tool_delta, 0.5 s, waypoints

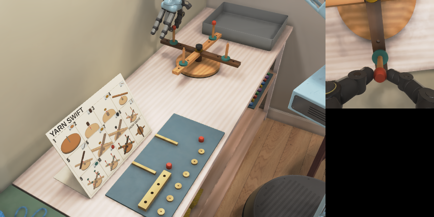R 51 816 1583, 2 100 6, -67 6 -74, 18, tips 0 -22 175, 30 122 160, 0 20 177, -30 121 160. Base. Camera 1006, 0 65 76, 100 1 0

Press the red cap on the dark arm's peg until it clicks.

R500500500500500500482t500513495i500487510m500479492r500488509 B500500500
